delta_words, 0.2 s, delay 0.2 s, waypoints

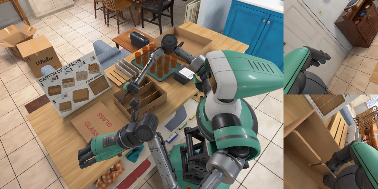R -116 934 828, 25 93 25, -64 -3 77, 0, tips 15 38 124, 24 53 125, 7 52 125, -10 42 56, -22 42 51. L -162 574 247, -27 96 -3, 95 27 13, 96, tips 15 12 123, 21 -106 124, 4 -106 125, -13 -107 122, -28 -104 102. Base. Camera 1029, -4 75 66, 100 5 0

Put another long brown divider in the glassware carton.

R right 1 down 28 tipaway 0t502518493i498491496m498491495r500499501l500500500 L up 1 tipaway 0t500500500 B500500500
